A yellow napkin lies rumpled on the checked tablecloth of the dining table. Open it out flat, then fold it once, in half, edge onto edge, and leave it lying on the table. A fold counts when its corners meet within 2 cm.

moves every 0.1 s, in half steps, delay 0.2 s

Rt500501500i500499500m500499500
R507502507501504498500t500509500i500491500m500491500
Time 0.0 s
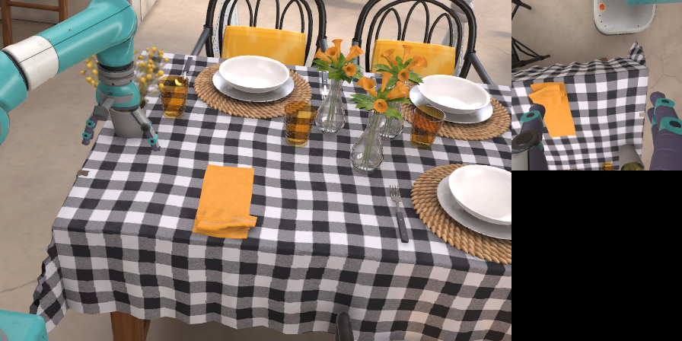C536 R452650473500600500401500512106t500437622i510562623m490562623e409613427

R516504515504512498500t500512500i500488500m500488500
R531508526507520497500t500511499i500489499m500489499
R543512537510526495500t500508499i500490499m500490499
R549518543511530493500t500507500i500489500m500489500
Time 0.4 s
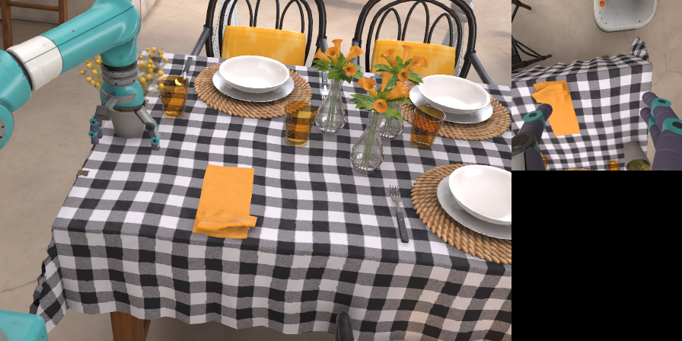C536 R455651476501600502402500520089t500448623i510551624m490551624e412615429

R548524544511532493500t500506500i500488500m500488500
R549532545511532493500t500506500i500495500m500495500
R549538545511532493500t500507500i500495500m500495500
R549544543511532493500i500499500m500499500
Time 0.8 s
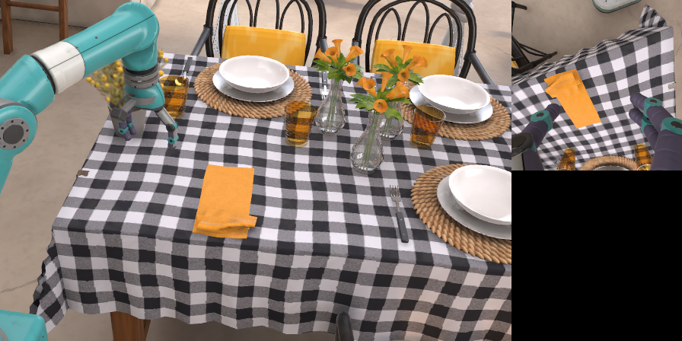C536 R465656486507599509409502542070t500455622i510539623m490539623e418619435

R549550543511532493500i500492500m500492500
R548558544511532493500t500501500i500499500m500499500
R549564545511532493500i500499500m500499500
R548568544511532493500t500511499i500493499m500493499
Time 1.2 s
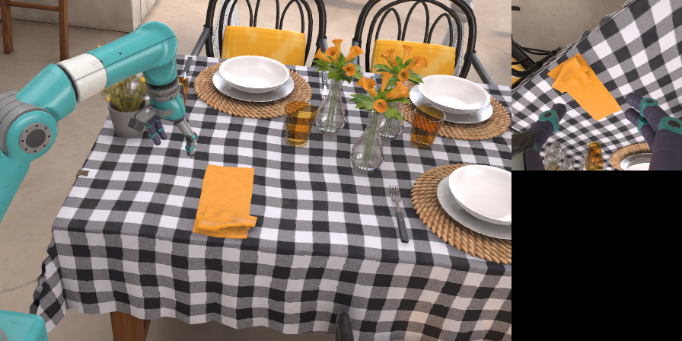C536 R475665494513598514420502560062t500460622i510536623m490536623e422623439

R548572544511532493500t500502500i500501500m500501500
R548574544511530493500
R548576544511530493500t500497500
R546578543511530493500
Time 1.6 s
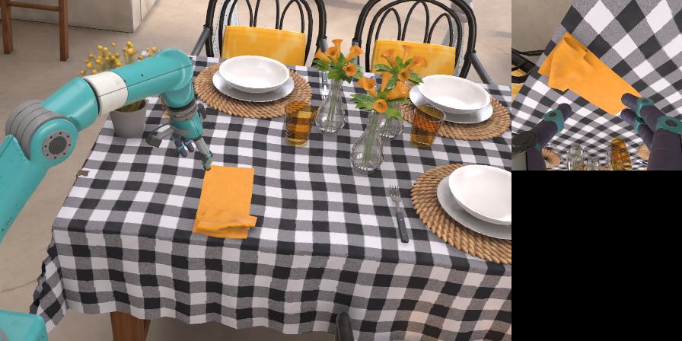C536 R485680503521596517437500577054t500465622i510533623m490533623e427630445

R543578541511528493500
R542576538509524494500
R539572536506520494500
R533560530505514496500
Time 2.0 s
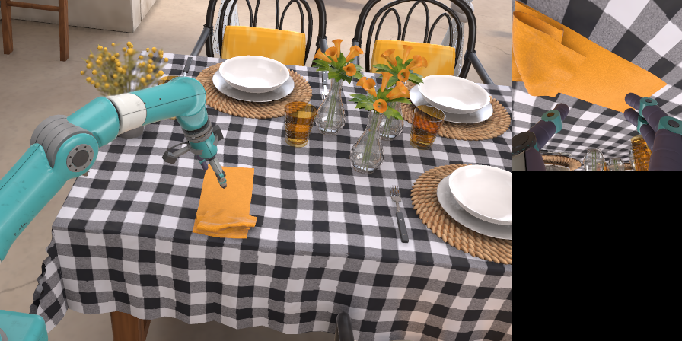C536 R495696512529594519455496589060t500463622i510536623m490536623e433641452

R524542522504508498500
R514524511
hold
R502500501
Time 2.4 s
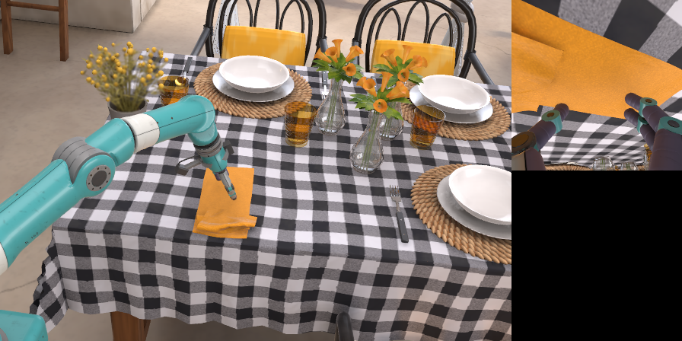C536 R501708518532593519463494593060t500463622i510536623m490536623e438655458

hold
hold
hold
R500502500
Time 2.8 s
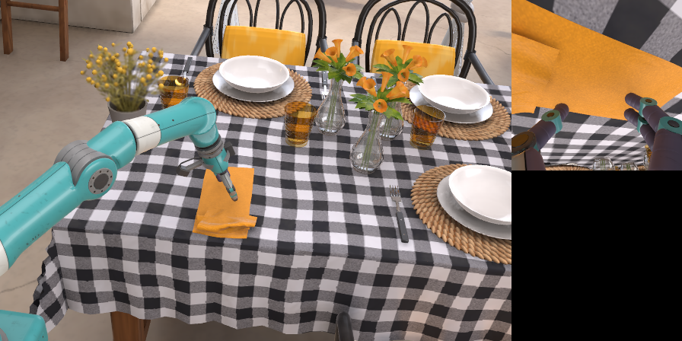C536 R501708518533593519463494593060t500463622i510536623m490536623e438657459

R500508500
R500512500
R500510500
R500510500
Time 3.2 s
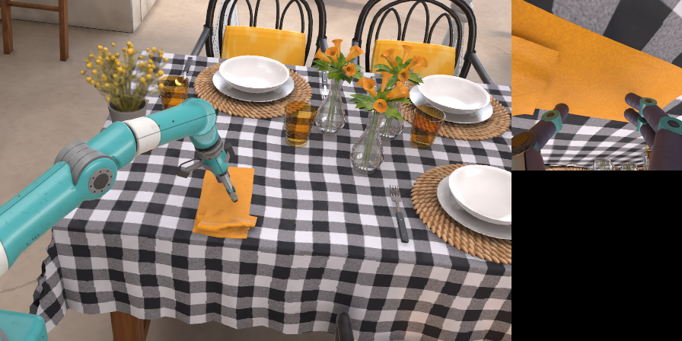C536 R501710518533593519463494593060t500463622i510536623m490536623e438657459

R500512500
R500512500
R500512500
R500512500
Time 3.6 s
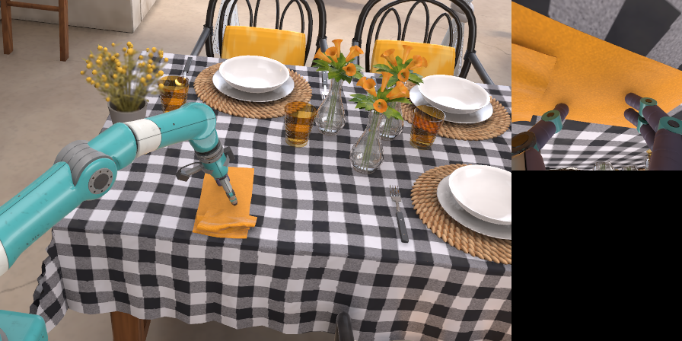C536 R501712518533593519463494593060t500463622i510536623m490536623e438657459

R500500500500500500500
hold
hold
hold
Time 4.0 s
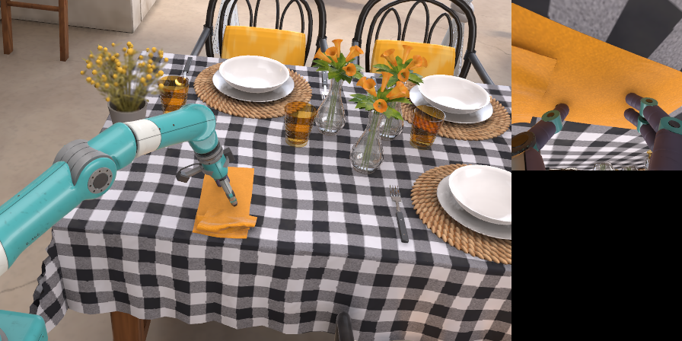C536 R501712518533592519463495593060t500463622i510537623m490536623e438657459

hold
hold
hold
R501502503
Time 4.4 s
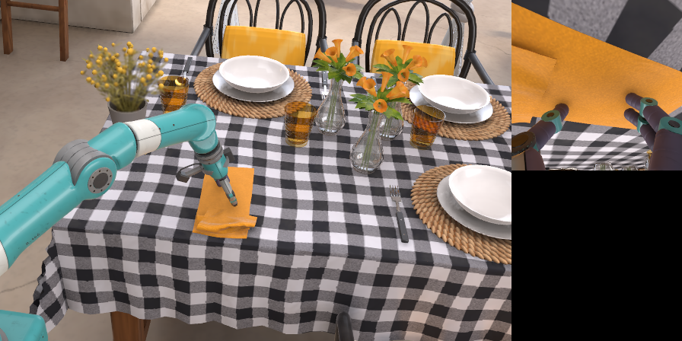C536 R501712518533592519463494593060t500463622i510537623m490536623e438657459

R499504502502500501500t500499501
R491506504501494503500
R481506507499486502500
R470506514498476503500
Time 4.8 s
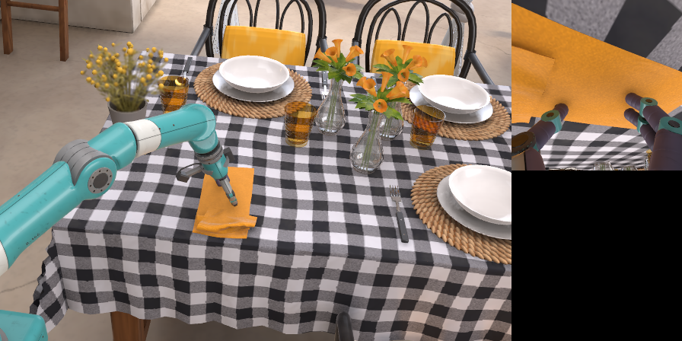C536 R501712518533592520462494592061t500462622i510537623m490536623e438657459

R461506518499470506500t500502500
R456506517495466508500t500502500i500499500
R454506513494464510500t500507500i500496500m500496500
R456506510494466510500t500511499i500493499m500493499
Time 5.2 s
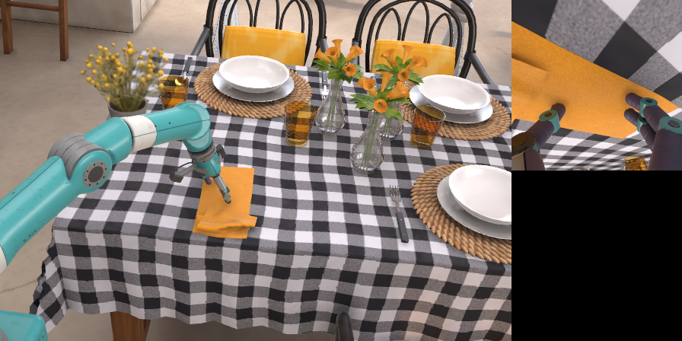C536 R493712521526594523444495582063t500459623i510536623m490536623e436653459

R458506507491468511500t500512499i500493500m500492499
R456506506489468510500t500509499
R455506505486466510500t500506500i500496500m500495500
R453504499485466509500i500498500
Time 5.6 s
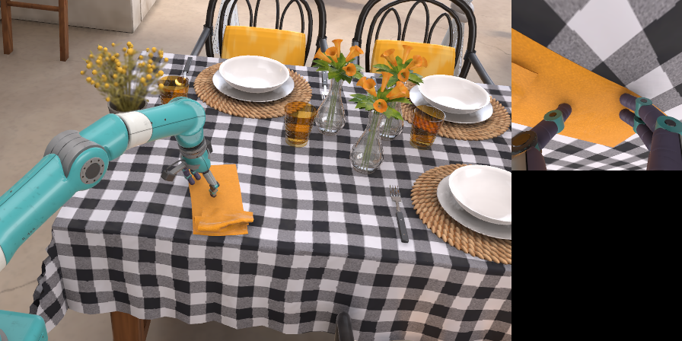C536 R485712523516596522428496569048t500467622i510529622m490530622e435652459

R454504497485468509500t500502500m500497500
R455506496486468508500i500500501
R457506494487468506500
R454506490487468506500t500501500m500499501
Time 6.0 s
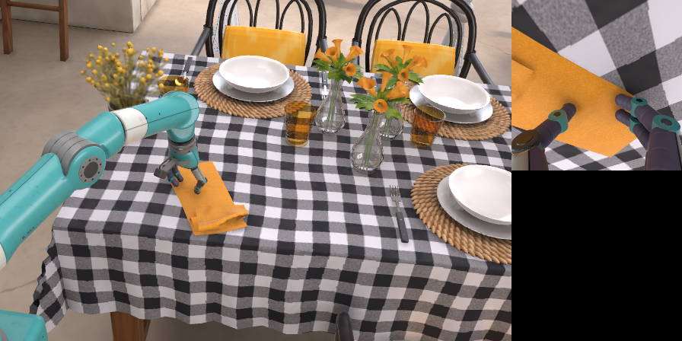C536 R475712522505599514412498548041t500470622i510525622m490526622e433654462

R452506486485466505500
R450506482486464503500
R451506481489464503500
R450506478492466502500
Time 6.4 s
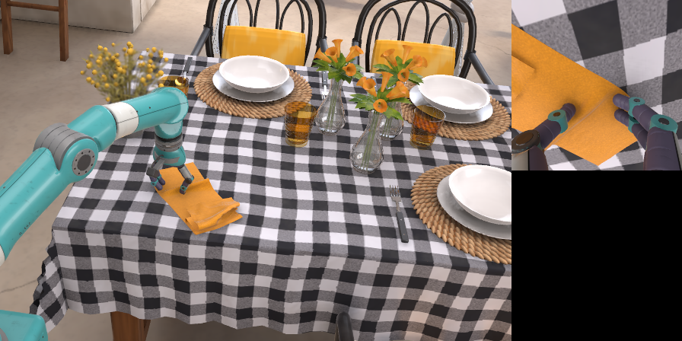C536 R465713519500600505403499525040t500470622i510523622m490525623e428649462

R449506475494466501500i500502501
R449504473497464501500
R448504470497462501500
R449504468497464501500
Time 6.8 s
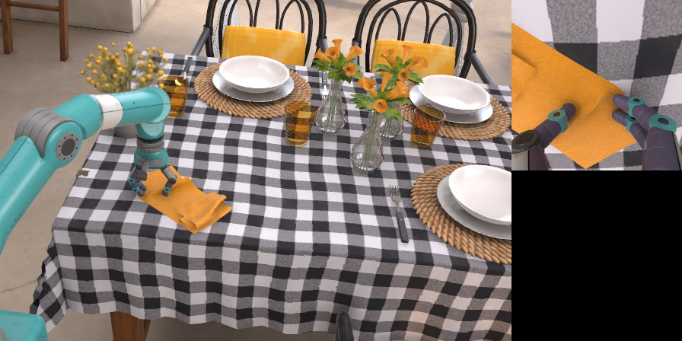C536 R455713514499600501400499500039t500470622i510523622m490523623e423639459

R450504466497466501500t500501500
R459504472499472502500m500502500
R471504479500478500500
R483504489
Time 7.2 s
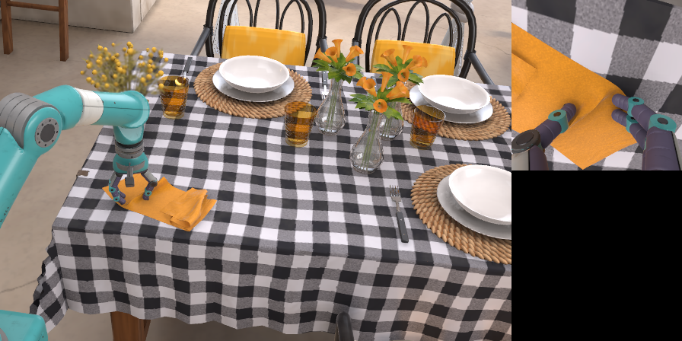C536 R446713508499600500402499479038t500471622i510523622m490522623e418633455

R492504495i500502501
hold
hold
R500496500
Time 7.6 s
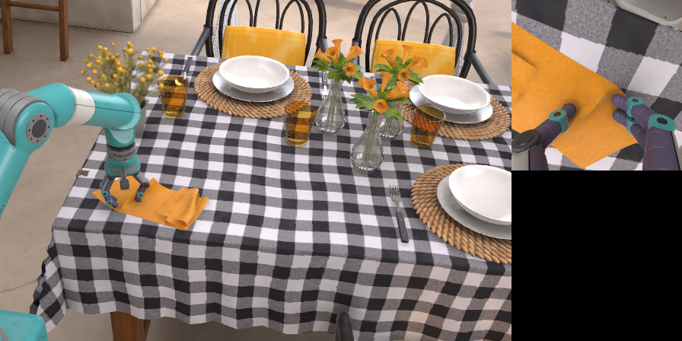C536 R444713506499600500404500472038t500471622i510522622m490523622e416629453

R499486502t500504501i500497501m500497501
R496468510500504500500t500510500
R494456517499510502500t500507500i500495500m500496500
R492470521499522502500t500505500m500496500
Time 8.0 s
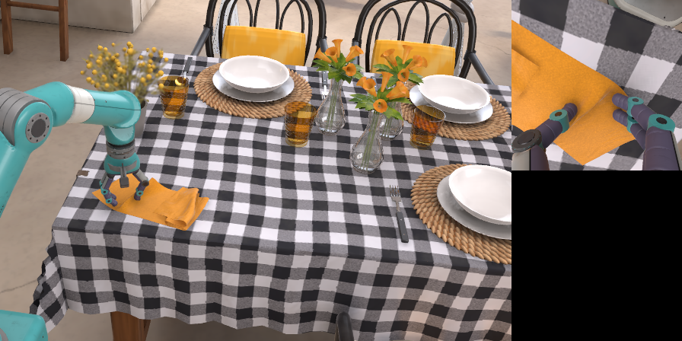C536 R443710507499600500404499472035t500473622i510522623m490523623e415629453

R493490519499532502500t500504499i500496499m500496499
R494498517501536503500t500514495i500489496m500488496
R494500517502536501500t500503499i500497499m500498499
R492500516500536500500t500509497i500494498m500493498
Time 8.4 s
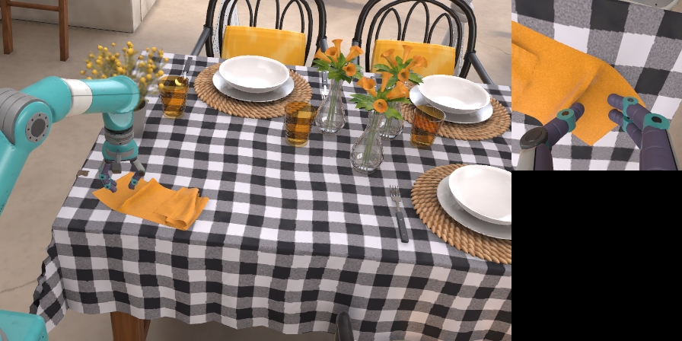C536 R442705511498600500400498493019t500483621i510515622m490516622e415630454

R493502515499536502500t500494503i500506502m500505502
R495500516501538503500m500504502
R494500517502538501500
R494500517502536501500
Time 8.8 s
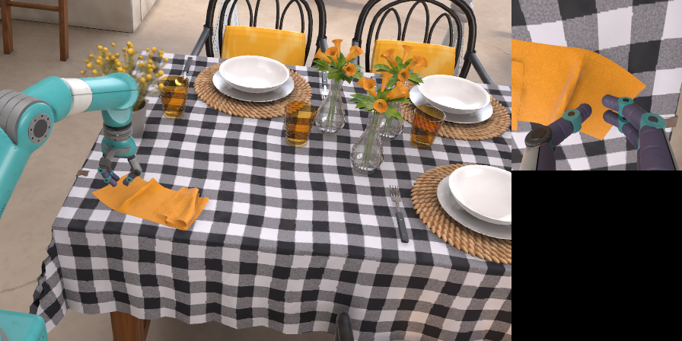C536 R440705514497600500401497517014t500486621i510514622m490514622e415632456

R493502515499534502500t500499500
R494500513499528502500
R496500510500520500500
R500500504502512501500
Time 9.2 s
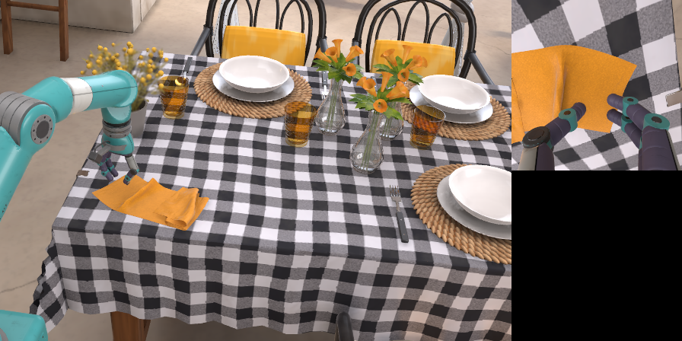C536 R439705517497600501409497542022t500481622i510518623m490517623e414634458

hold
R500500500500500500500
hold
hold
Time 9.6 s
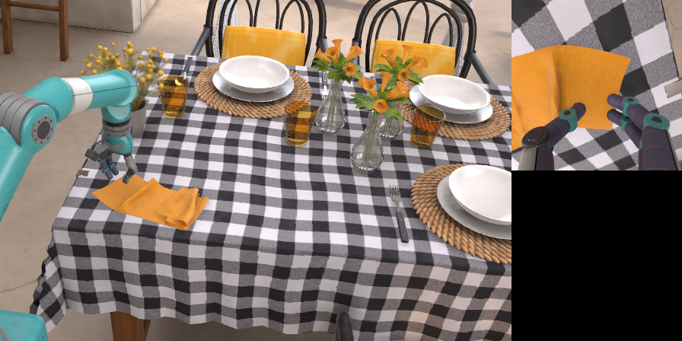C536 R439705518497600502413496548022t500481622i510518623m490517623e414634459

R505518503500508500500
R509534508500514500500
R507534507500510500500
R503524502
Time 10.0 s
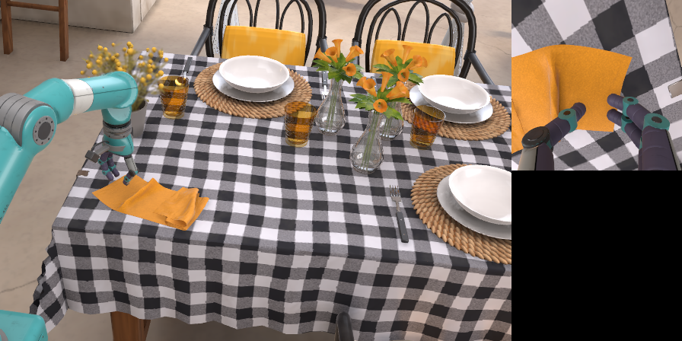C536 R439709519497600502415496553022t500481622i510518623m490517623e415636460

R500514500
R498510499
R492504497500494500500
R483504494500486500500
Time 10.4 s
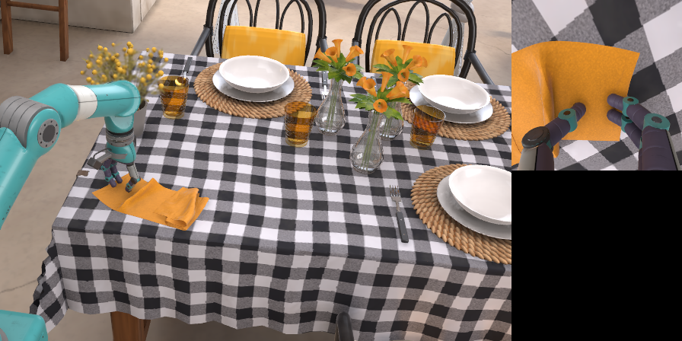C536 R440712519497600502416496554022t500481622i510518623m490517623e416637461

R471504489500476500500
R465504485500468500500
R464504482499466502500t500501500
R465504480499466502500
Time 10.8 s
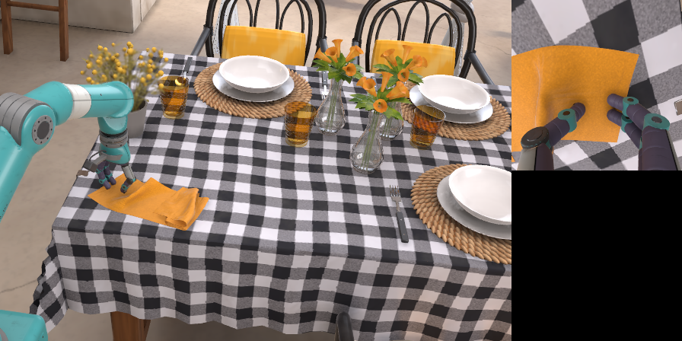C536 R435712517497600502408497540023t500480622i510518623m490517623e413634459

R466504479499466502500
R466504476499466502500
R469504474499466502500t500502500
R470504472499466502500
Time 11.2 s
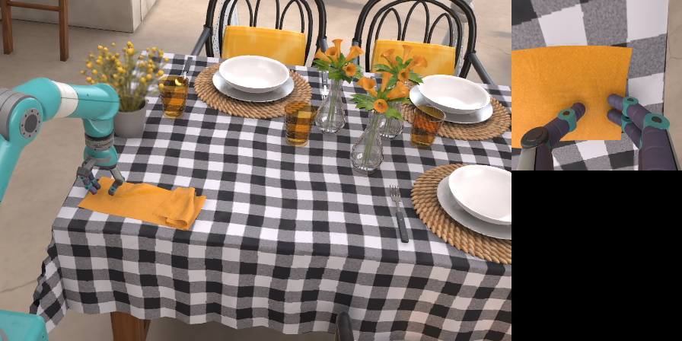C536 R428712513497600501401497516023t500480622i510518623m490517623e409629456

R477504476499472502500t500502501
R483502482499480502500
R489496491499490502500
R498488496t500499500i500503500m500503500
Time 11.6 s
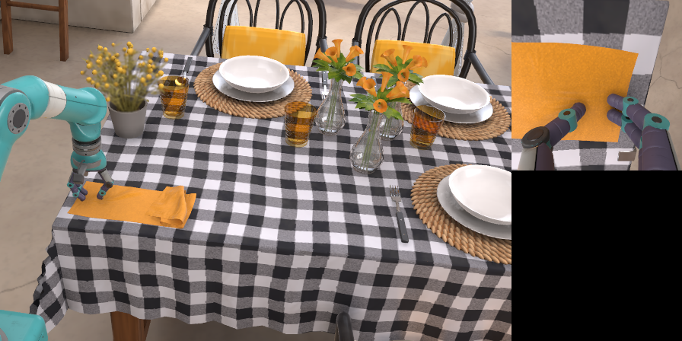C536 R424712509497600500400497498022t500481622i510518623m490517623e407626453

R520470498500502500500t500497499
R544458497500506500500m500503500
R565468498500516500500
R577484501501522498500
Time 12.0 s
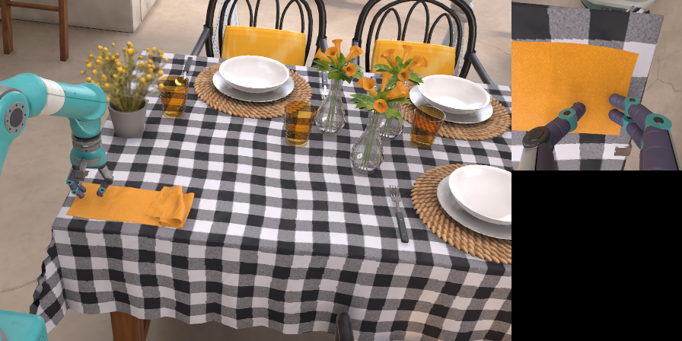C536 R426708508497600500400497496025t500480622i510520623m490519623e407625451

R581494503499524497500t500499500
R581496503499526497500
R582498504499526497500
R581498503499524497500
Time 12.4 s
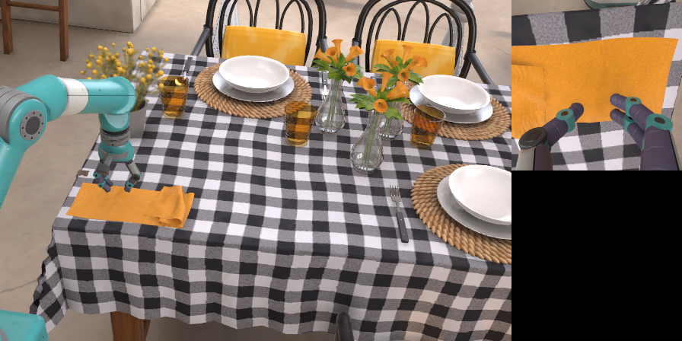C536 R442704508497600500401497512028t500479622i510521623m490521623e414627452

R566498504499520497500
R547498501499516497500
R524498499
hold
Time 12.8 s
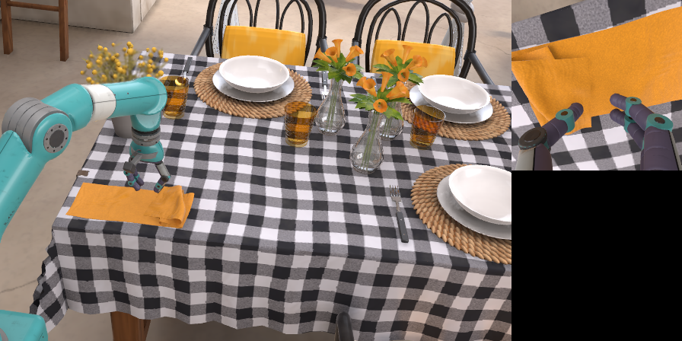C536 R458704509499600500404499529028t500478622i510521623m490521623e423635455

hold
R499500502
hold
R502504501t500503500i500497500m500497500
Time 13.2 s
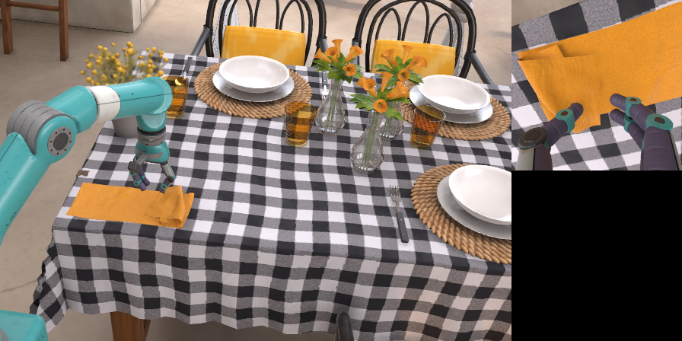C536 R460704509499600500405499530028t500478622i510521623m490521623e424636455

R508522503502502501500t500503499m500497499
R513540501502504504500t500503500m500497500
R512540500t500502500
R504528500t500500501
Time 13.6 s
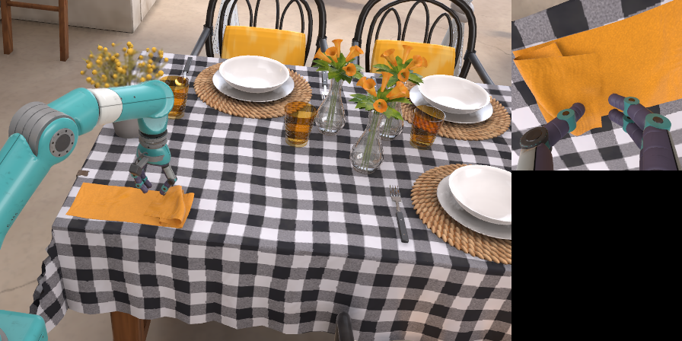C536 R461708509498600501405498532023t500481622i510518623m490518623e425638456

R500516500
R500510500t500503500i500496500m500496500
R499506502t500505500m500495500
R494504501t500505500i500495500m500495500
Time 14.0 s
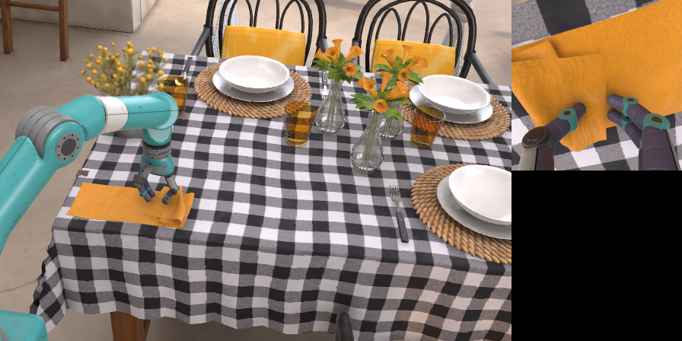C536 R462712509498600501405498532022t500481622i510518623m490517623e426639456

R492504502t500505500i500495500m500495500
R491502504t500499500i500495500m500495500
Ri500495500m500495500
R493504503t500498500i500495500m500495500
